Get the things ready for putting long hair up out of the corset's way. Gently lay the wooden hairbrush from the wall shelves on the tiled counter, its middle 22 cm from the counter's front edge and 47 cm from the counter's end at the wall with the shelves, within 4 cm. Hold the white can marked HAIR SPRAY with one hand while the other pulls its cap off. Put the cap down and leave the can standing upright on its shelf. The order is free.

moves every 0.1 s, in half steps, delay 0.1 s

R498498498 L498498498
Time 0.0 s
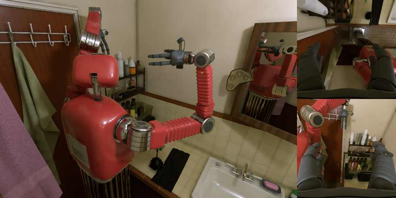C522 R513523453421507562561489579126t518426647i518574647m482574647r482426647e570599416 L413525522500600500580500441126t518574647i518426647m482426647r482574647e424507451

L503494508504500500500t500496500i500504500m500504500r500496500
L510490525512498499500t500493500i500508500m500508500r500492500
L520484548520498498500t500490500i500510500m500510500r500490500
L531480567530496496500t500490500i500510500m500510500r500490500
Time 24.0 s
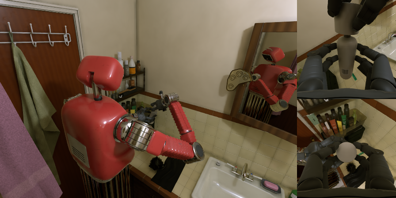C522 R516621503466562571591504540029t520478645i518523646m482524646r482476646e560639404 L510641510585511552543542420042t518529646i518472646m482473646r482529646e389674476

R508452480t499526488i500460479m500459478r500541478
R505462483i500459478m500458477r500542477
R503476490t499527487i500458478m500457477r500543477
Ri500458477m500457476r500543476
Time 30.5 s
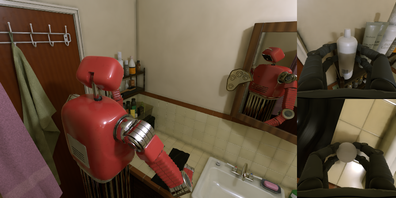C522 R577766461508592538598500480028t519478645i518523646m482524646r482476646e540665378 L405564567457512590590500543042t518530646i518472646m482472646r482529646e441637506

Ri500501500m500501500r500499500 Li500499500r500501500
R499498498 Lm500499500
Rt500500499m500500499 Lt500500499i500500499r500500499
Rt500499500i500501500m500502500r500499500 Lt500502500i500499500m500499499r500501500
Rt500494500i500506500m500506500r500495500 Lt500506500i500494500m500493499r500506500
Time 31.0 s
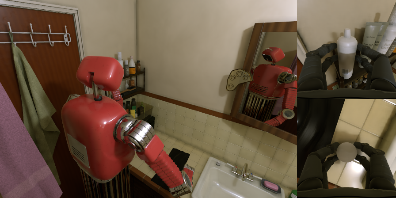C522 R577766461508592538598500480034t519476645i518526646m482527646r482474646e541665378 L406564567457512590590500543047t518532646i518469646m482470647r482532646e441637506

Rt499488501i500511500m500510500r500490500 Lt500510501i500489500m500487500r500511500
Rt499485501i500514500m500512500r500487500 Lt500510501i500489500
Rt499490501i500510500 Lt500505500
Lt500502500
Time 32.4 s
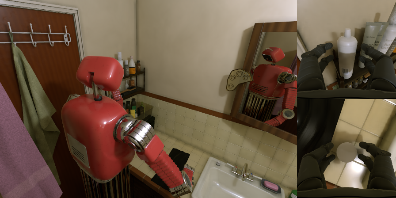C522 R577766461508592538598500480064t518460647i518540646m482540647r482460647e540665378 L406564566457512590590500543070t518543646i518457646m482457647r482543646e442637505

R500462494 L550494455494500502500
R499444492 L557504476486500507500
R498436488 L558512501475500513500e522486490
R498430484502500499500 L557522529468500518500e515484499
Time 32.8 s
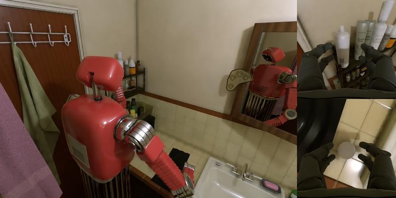C522 R577761460508592538598500480064t518460647i518540646m482540647r482460647e543663373 L414563558457514589590502543070t518543646i518457646m482457647r482543646e448636501

R498424477504500499500 L559530547465500516500e513482502
R499416466508500499500 L562534557465502516500e511482502
R499406454512500498500 L566534560464502517500
R497406444515500499500 L565536558464502519500
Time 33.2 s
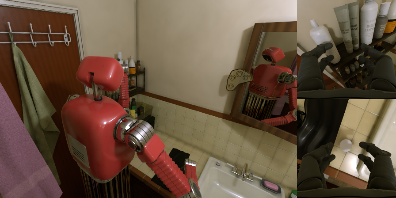C522 R577744455509591541598499480064t518460647i518540646m482540647r482460647e547659360 L428570567454530584588525540070t518543646i518457646m482457647r482543646e451632501

R497404444515500499500 L565536558466502518500
R500408445514500497500e516438414 L560540557465502516500
R500418451512500498500e514438425 L557542552465502516500
R497438463508498499500e511448447 L549548544467504516500
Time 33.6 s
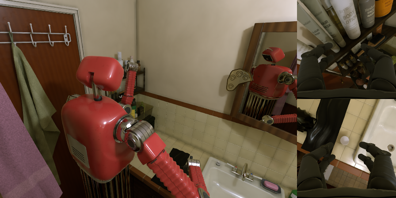C522 R576727446510587548598499480064t518460647i518540646m482540647r482460647e551647340 L439578577450542576585543532070t518543646i518457646m482457647r482543646e454626502

R498458477506498500500 L542552536467506514500
R500478487 L533554527467512508500
L524552519467520503500
L517552513468524501500
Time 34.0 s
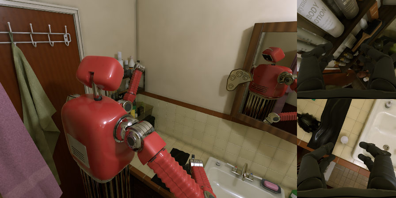C522 R576716439511584553598500481064t518460647i518540646m482540647r482460647e553639332 L449588586446554565579558518070t518543646i518457646m482457647r482543646e455621504

L513552508470524498500
L510558505470524498500
L507560502470522498500
L504562501468522501500
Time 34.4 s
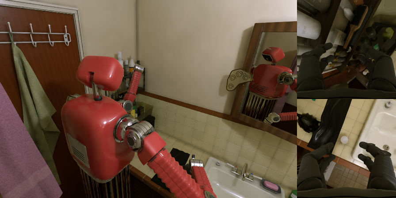C522 R576716439511584553598500481064t518460647i518540646m482540647r482460647e553638332 L454602588457569558580559488070t518543646i518457646m482457647r482543646e456621503

L503560501468524501500
L497556503468524499500
L490552508470522498500
L483546512474518499500
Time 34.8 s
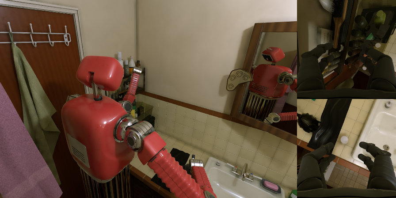C522 R576716439511584553598500481064t518460647i518540646m482540647r482460647e553638332 L455615589466581547576554463070t518543646i518457646m482457647r482543646e454622504

L478544516481514500500
L469536521
L459534529497502499500e488510508
L454526531e488506508
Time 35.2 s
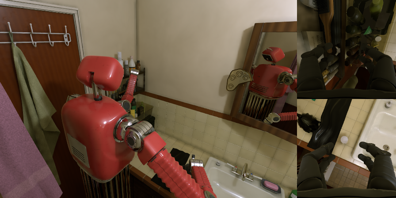C522 R576716439511584553598500481064t518460647i518540646m482540647r482460647e553638332 L451625592470587539571548448070t518543646i518457646m482457647r482543646e451624507

L452520532500500500500e482504515
L457514528
L466510523
L479502514
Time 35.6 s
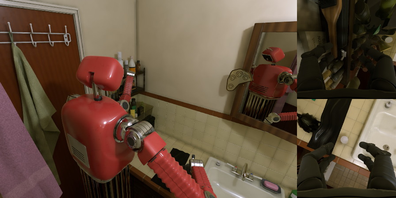C522 R576716439511584553598500481064t518460647i518540646m482540647r482460647e553639332 L441630599470587538571547448070t518543646i518457646m482457647r482543646e447625509

L492498503
hold
hold
hold
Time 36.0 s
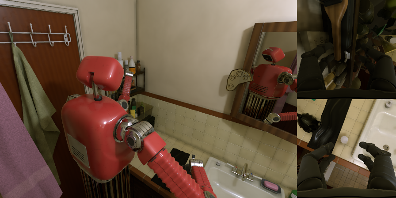C522 R576716439511584553598500481064t518460647i518540646m482540647r482460647e553639332 L439631600470587539572547448070t518543646i518457646m482457647r482543646e446625510

L496498501
L492500503
L489502504
L489504504
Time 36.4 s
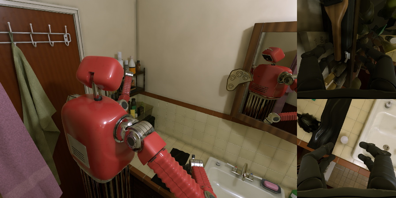C522 R576716439511584553598500481064t518460647i518540646m482540647r482460647e553639332 L439631601470587539571547448070t518543646i518457646m482457647r482543646e446625510

L489504504
L489502504
L491502503
L492506503
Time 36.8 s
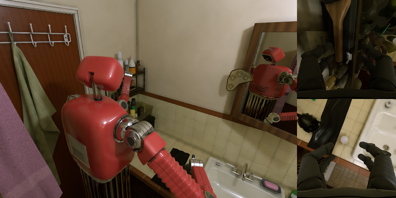C522 R576716439511584553598500481064t518460647i518540646m482540647r482460647e553639332 L436632602470587539571547448070t518543646i518457646m482457647r482543646e445625511

L494508502
L494510500
L496510499
L497510499
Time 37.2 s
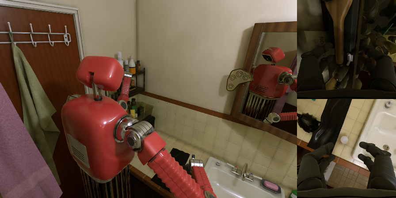C522 R576716439511584553598500481064t518460647i518540646m482540647r482460647e553639332 L435634603470587539571547448070t518543646i518457646m482457647r482543646e444626511

L499508498
L499508498
L499496498
hold
